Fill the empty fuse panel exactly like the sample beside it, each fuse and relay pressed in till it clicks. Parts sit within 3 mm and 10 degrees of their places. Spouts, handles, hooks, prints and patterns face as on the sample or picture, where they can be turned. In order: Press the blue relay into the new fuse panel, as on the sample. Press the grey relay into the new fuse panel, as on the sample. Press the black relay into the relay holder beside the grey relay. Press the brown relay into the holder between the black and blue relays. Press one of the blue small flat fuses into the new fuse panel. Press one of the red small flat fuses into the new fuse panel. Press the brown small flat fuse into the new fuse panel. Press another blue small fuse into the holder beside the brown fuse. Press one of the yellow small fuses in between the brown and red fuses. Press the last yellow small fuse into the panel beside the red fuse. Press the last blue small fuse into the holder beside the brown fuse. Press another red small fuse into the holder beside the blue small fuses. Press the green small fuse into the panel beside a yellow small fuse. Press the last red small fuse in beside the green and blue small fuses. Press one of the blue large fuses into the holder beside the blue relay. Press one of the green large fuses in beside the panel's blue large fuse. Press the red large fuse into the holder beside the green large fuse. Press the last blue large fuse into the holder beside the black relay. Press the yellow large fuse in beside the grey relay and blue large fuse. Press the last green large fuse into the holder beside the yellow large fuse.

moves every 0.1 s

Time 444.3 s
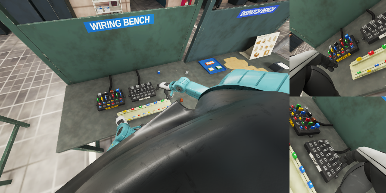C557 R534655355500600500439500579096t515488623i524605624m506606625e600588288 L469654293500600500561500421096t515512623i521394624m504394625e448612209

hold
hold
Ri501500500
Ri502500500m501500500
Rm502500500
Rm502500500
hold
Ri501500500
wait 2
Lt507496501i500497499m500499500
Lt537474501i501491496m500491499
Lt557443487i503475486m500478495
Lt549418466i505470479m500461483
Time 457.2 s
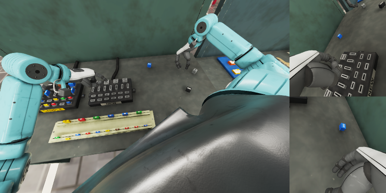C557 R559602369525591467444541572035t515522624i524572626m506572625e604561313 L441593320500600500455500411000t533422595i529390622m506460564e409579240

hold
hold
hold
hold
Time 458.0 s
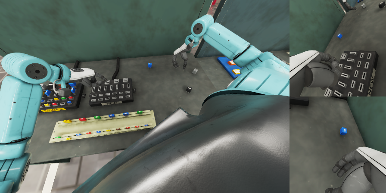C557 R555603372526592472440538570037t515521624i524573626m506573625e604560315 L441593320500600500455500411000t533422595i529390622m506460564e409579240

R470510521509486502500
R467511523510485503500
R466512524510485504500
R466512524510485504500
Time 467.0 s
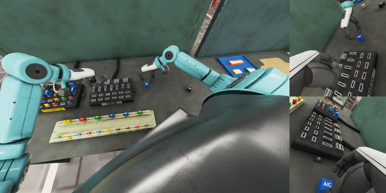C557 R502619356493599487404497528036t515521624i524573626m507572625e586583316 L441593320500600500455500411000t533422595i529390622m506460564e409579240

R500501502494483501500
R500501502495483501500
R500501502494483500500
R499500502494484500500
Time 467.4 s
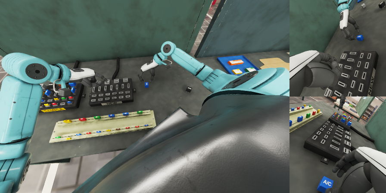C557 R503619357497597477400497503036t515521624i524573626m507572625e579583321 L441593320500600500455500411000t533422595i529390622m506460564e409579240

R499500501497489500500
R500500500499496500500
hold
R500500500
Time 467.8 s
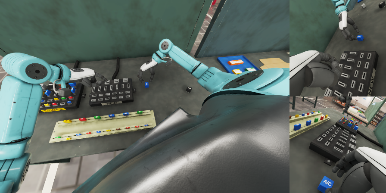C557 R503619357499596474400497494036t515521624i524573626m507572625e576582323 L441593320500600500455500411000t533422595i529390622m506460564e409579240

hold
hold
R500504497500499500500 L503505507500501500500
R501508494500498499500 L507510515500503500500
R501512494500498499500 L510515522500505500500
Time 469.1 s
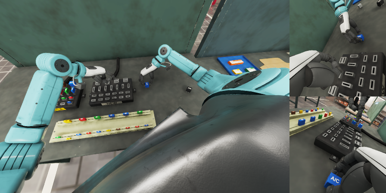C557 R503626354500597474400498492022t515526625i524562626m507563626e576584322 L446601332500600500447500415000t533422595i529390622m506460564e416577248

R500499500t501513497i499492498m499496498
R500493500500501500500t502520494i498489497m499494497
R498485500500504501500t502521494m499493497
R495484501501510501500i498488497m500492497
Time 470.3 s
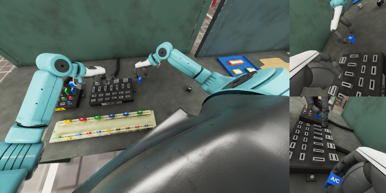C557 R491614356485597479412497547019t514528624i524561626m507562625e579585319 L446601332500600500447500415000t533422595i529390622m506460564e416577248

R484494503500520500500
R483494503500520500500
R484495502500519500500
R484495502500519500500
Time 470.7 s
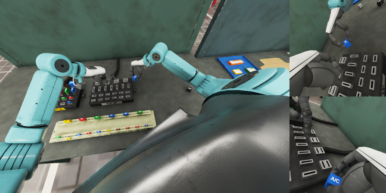C557 R484612358480597484429497571019t514528624i524561626m507562625e573589318 L446601332500600500447500415000t533422595i529390622m506460564e416577248

R484495502500519500500
R484496502501519501500
R484497502501519500500
R483497502500520500500
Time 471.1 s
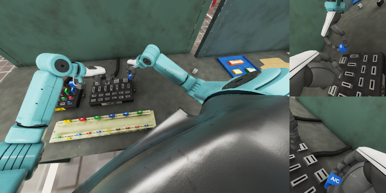C557 R477610359476597491452496588019t514528624i524561626m507562625e563594317 L446601332500600500447500415000t533422595i529390622m506460564e416577248

R483498502500519500500
R483501502501519500500
R484503502501518500500
R489507501500514500500
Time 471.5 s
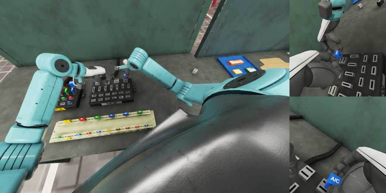C557 R470610360474596497476496597019t514528624i524561626m507562625e550597315 L446601332500600500447500415000t533422595i529390622m506460564e416577248

R495510500500509500500
R499508500
Rt504520494
hold
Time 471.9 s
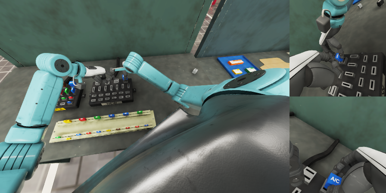C557 R468613360474596500487496599019t514528624i524561626m507562625e547599313 L446601332500600500447500415000t533422595i529390622m506460564e416577248

hold
R500500500500503500500 L505506508
R500500500499506501500 L511512517
R500501500 L516514523e513489516
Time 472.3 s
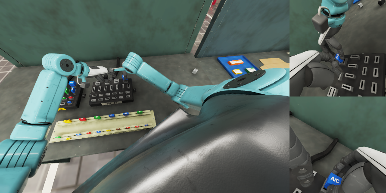C557 R468613360473596501491496600019t514528625i524561626m507562625e546599313 L448603336500600500447500415000t533422595i529390622m506460564e419577250

R500503500 L516515525e510483517
R500505499 L514514523e510483516
R500506499 L512512519e511486514
R501505500 L508508513e509489510
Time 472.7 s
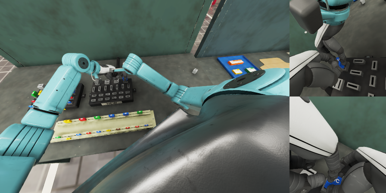C557 R468614360473596501492496600019t515528625i524561626m507562625e546600312 L454609344500600500447500415000t533422595i529390622m506460564e424570257

R501505500 L505506509e506493506
hold
hold
hold
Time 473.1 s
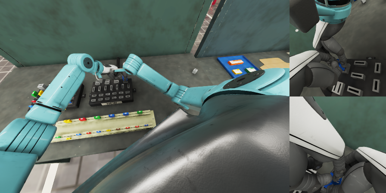C557 R468615360472596501492496600019t515528625i524561626m507562625e547600312 L456611348500600500447500415000t533422595i529390622m506460564e425568259

L500500501
hold
hold
hold
hold
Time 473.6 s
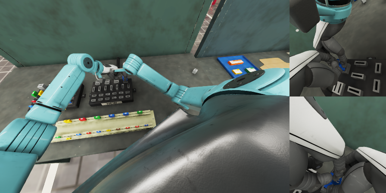C557 R468615360472596501492496600019t515528625i524561626m507562625e547600312 L456611348500600500447500415000t533422595i529390622m506460564e426568259

hold
L499500501
hold
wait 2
Rt502522493m499491496 L500505500
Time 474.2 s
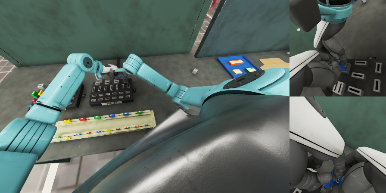C557 R468615360472596501492496600019t515528625i524561626m507562625e547600312 L456611348500600500447500415000t533422595i529390622m506460564e426568259

R500506500t502523492i498488496 L500510500e499500499
L499512499e498500499
R500507499t503522493 L498514498e497501498
L498517497e498503499
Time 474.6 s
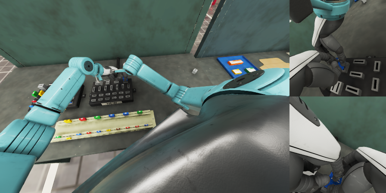C557 R468616361472596502492496600018t515529624i524562626m506563625e547600312 L456614348502600503447503415000t533422595i529387620m506460564e424568259

R500506500 L497518497i500503501e499502499
Li500505502
hold
hold
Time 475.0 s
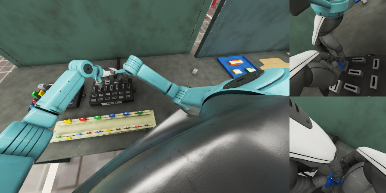C557 R468617361473596501492496600019t515529624i524562626m506563625e547600312 L455615348503600504447505415000t533422595i530385619m506460564e423569257

Li498508503
Rt502516496i498490497m499492497
Rt500506499i499496499m500497499 L500504498i498509503e501492505
R500501500t500499500i500501500m500501500 L499497498e496487505
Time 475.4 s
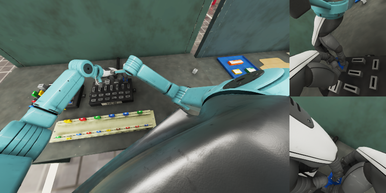C557 R468617360473596501492496600019t515528624i524562626m506563625e547600311 L455615347503600503447504415000t533422595i529386619m506460564e422568257

R500500500t500499500 L496492494e490486502
R500498500t500499500i500502500m500502500 L492489488i499508503e482487496
R500490500t500498500i500502500m500503500 L488486481i500503502e474491489
R503483501t500495500i500507500m500506500 L485483475499500501500i501498500
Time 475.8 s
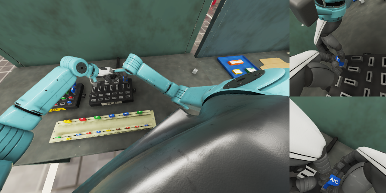C557 R468615360473596501492497600024t515526625i524565626m506566626e546599312 L452610342500600501447501415000t533422595i528395623m506460564e414564255

R513483503500498499500t500493500i500509499m500507500 L482480471i501496499
R526488506500495498500t500496500m500505500 L480478469
R540494509500493498500i499503500 L480477469i500498499e474499475
R550498512500492497500i499500500 L481477470
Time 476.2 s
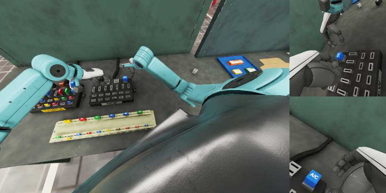C557 R482610363475597499484497599037t514521625i524573626m507572626e555598314 L443600328500600501447501415000t533422595i529391622m506460564e401563245

R555501513500491497500i500499500 L484480474
R555502513501491497500t501501500 L487484479
R555502513501491496500 L493491488
R554502512501491496500
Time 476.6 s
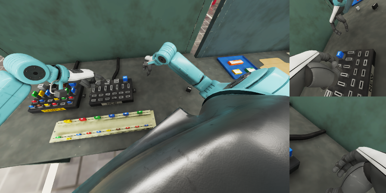C557 R506610369481598497470497595036t515521625i524572626m507573626e579591312 L439595320500600501447500415000t533422595i529390621m506460564e395561237

R554503512501491497500
R555504513501491497500 L500500501
R555504513501491496500
R554504512501491496500
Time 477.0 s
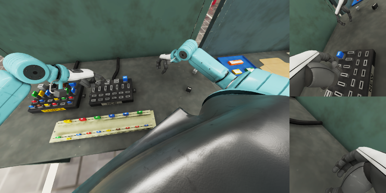C557 R529612374486599497457497590036t515522625i524572626m507573626e597581306 L439594320500600500447500415000t533422595i529390621m506460564e395561237

R554504512501491497500
R554505512501491497500
R554505512502491496500
R554505512502491496500
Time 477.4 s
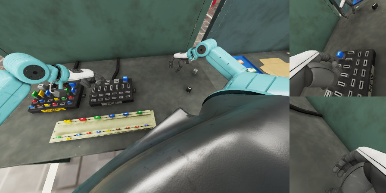C557 R553614380491600497445497584036t515522625i524572626m507573626e606575300 L439594320500600500447500415000t533422595i529390621m506460564e395561237

R555506512502491497500
R555507512502491497500
R554507512502491496500
R553507512502491496500
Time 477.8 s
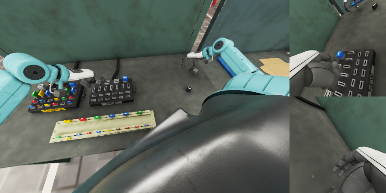C557 R577616385495600499435497576036t515522625i524572626m507573626e608573298 L439595320500600500447500415000t533422595i529390621m506460564e395561237

R550507511502491497500
R545507510502492497500
R533507507502495497500
R521506505501497498500
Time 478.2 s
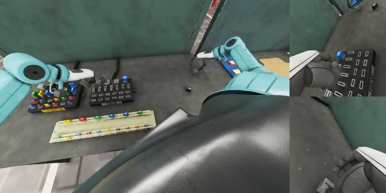C557 R594619389497600502428497569036t515522625i524572626m507573626e607570303 L439595320500600500447500415000t533422595i529390621m506460564e395561237

R510504502500498499500
hold
hold
hold
R498504498501501499500
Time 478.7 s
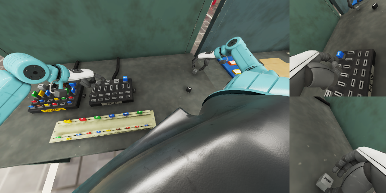C557 R595620389498600501427497568036t515522625i524572626m507573626e607570305 L439595320500600500447500415000t533422595i529390621m506460564e395561238

R495507496501502499500
R495510496
R497511498t500503500i500496500m500496500
R499509499t500505500i500494500m500494500 L500500500
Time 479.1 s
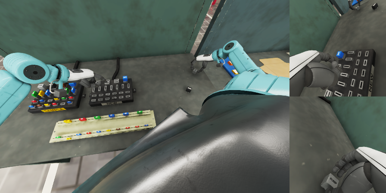C557 R593624388499600502428498569035t515522625i524571626m507572626e607572302 L439595320500600500447500415000t533422595i529390621m506460564e395561238

R500506499t500505500i500494500m500494500
R500503500t500505500i500493500m500494500
R500501500t500505500i500493500m500494500
Rt500505500i500493500m500494500
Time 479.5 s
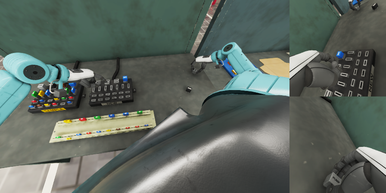C557 R593625388499600502428497569022t515527625i524564626m507564626e606573302 L439594320500600500447500415000t533422595i529390621m506460564e395561237

Rt500504499i499497499m500498499
Rt501512497i499495498m500496498
R500499500t502519494i498492497m499493496
R500493500t502519494i498491497m499492496
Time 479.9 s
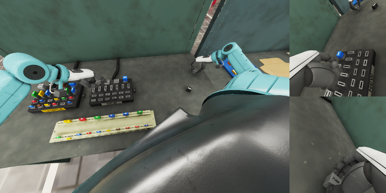C557 R594625388499600502428498569019t515529625i524563626m507563626e606573302 L439594320500600500447500415000t533422595i529390621m506460564e395561237

R500484500t502520494i498489497m499490496
R500474500
R500466500
R500465500
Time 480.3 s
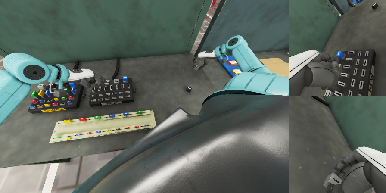C557 R594615388499600502428497569019t515529625i524562626m506563625e608570302 L439594320500600500447500415000t533422595i529390621m506460564e395561237

R500469500
R500478500
R500486500
R500493500
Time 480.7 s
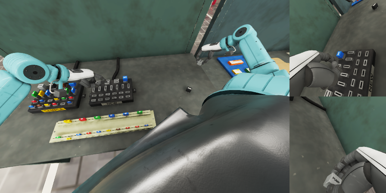C557 R594605388499600502428497569019t515529625i524562626m506563625e610567302 L439595320500600500447500415000t533422595i529390621m506460564e395561237

hold
hold
hold
B501503497
B503511489
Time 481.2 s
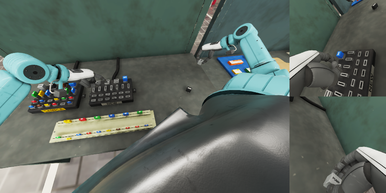C557 R593604388499600502428498569019t515529625i524562626m506563625e609566302 L439594320500600500447500415000t533422595i529390621m506460564e394561238

B506522478
B509533467
B512542457
B515549448
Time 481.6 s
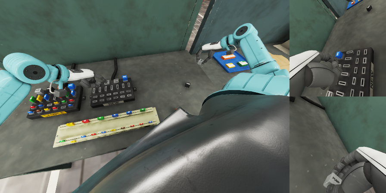C557 R593605388499600502428497569019t515529625i524562626m506563625e608566299 L439594320500600500447500415000t533422595i529390621m506460564e392561239

B517555442
B518559438
B519561436
B519560437
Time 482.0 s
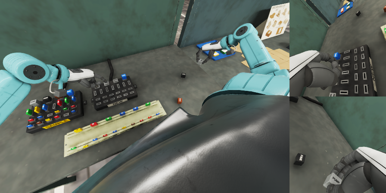C557 R594604388499600502428497569019t515529625i524562626m506563625e610566302 L439594320500600500447500415000t533422595i529390621m506460564e395561238

B518557440
B516553444
B514547451
B512539459
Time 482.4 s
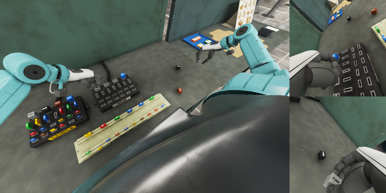C557 R594604388499600503428497569019t515529625i524562626m506562625e610566302 L439594321500600500447500415000t533422595i529390621m506460564e395561238

B509529469
B505518480
B502507492
hold
